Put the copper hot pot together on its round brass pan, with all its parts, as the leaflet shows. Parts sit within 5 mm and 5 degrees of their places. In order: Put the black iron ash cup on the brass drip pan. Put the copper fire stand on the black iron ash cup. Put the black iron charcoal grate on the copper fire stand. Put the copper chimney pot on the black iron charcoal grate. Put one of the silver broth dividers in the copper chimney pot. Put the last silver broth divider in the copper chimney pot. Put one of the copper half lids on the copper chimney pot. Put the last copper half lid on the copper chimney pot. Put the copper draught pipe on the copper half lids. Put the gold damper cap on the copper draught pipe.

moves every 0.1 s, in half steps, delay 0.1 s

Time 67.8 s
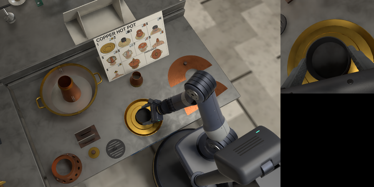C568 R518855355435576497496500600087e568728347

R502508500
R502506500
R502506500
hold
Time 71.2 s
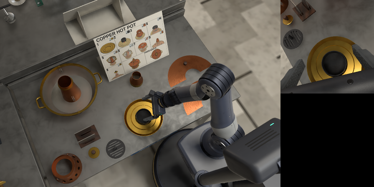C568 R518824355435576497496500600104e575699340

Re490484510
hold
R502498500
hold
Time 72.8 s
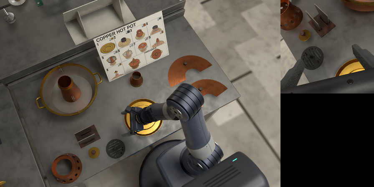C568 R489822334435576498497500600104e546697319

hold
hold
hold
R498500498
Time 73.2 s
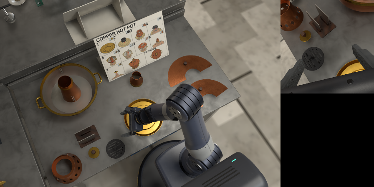C568 R489822334435576497497500600104e546697319

R495498497
R485498492500496500500
R472500489500494498500
R454500481498490498500
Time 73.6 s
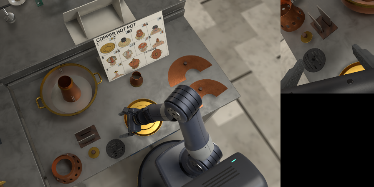C568 R486822333436576496495501600104e545697318

R435500473498486498485
R419500465500486498500
R410502460500484498470
R404500457500484498500
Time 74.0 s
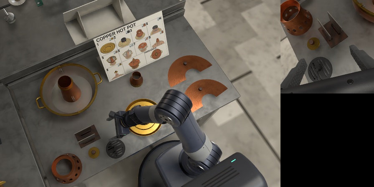C568 R468823325438578488483502599086e535701314

R404500457500484498473
R403502456502484500500
R403502456502486500475
R405502455500486500500
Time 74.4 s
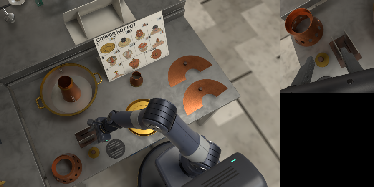C568 R446823315441579481472502596050e524707309

R405502455500486500477
R406502457500488500500
R409504456500488500490
R418506459502490500500
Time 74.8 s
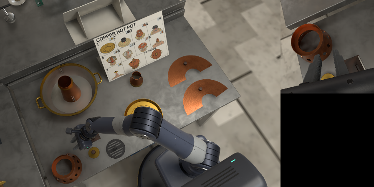C568 R425824305444580476462502592024e513716305

R431508465502492500500
R449508474502494500500
R467508485
R482504491500498500500
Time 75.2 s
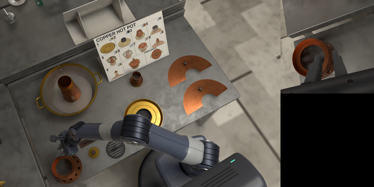C568 R413826300446581475458501591024e507722303

R493502495
hold
R502498500
hold
hold
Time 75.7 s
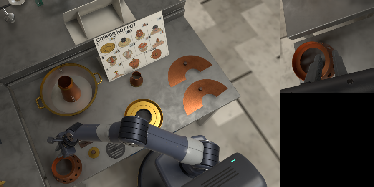C568 R411827299447581474457501590024e505725302

R500502498
R497510496
R492526491
R488540488
R490546488
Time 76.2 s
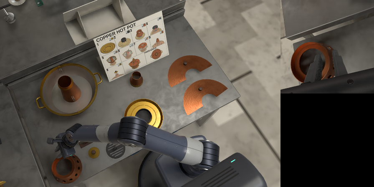C568 R410831298447581474457501590024e502729301

R495544493
R500538498
R502530500
R504520499
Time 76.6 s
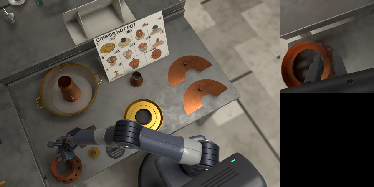C568 R408841296447581474457501590024e499736301

R502510500
hold
hold
R502498500500500500476
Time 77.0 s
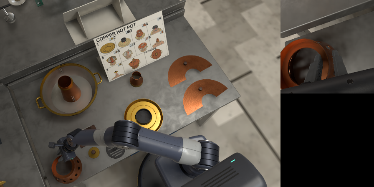C568 R408843296447581474457501590024e498737302

hold
hold
hold
hold
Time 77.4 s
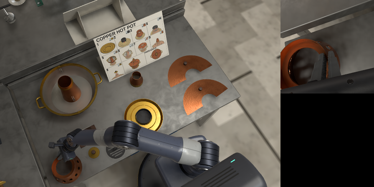C568 R408843296447581474457501590005e498737301

hold
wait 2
R502494500
R502490500
R506476499
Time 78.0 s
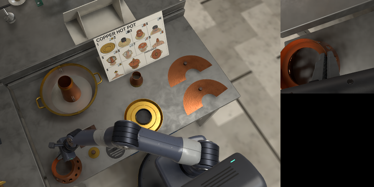C568 R408843296447581475457500590004e498736301

R514462500498502500500
R533446503498504500500
R553436503498508500500
R576434505498512500500
